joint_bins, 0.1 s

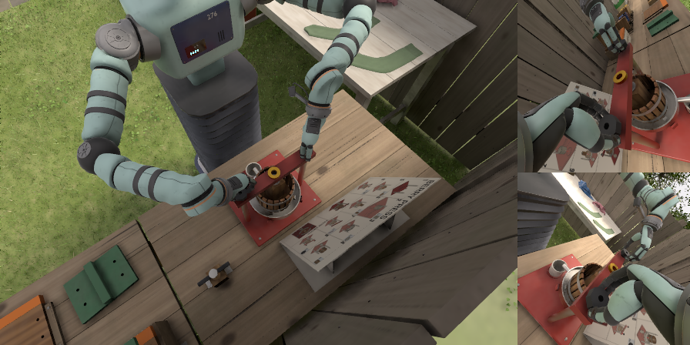R joints 65 52 -48 80 137 -96 -30, 512 -175 268, 0 0 -100, -8 100 0, 30, tips 12 18 104, 18 61 105, 3 61 105. L joints 79 50 -69 101 91 -65 41, 511 55 267, 0 1 -100, -68 73 1, 32, tips 13 -17 104, 18 -62 106, 3 -62 105. Torso joints 329. Base. Camera 789 -261 966, -38 21 -90, 57 82 -5

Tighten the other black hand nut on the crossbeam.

125 138 124 148 98 154 170 49 127 123 130 129 131 129 127 130 128 124 121 137 109 165 115 68 55 128 128 128 128 128 128 128 128 128 128 128 128 128
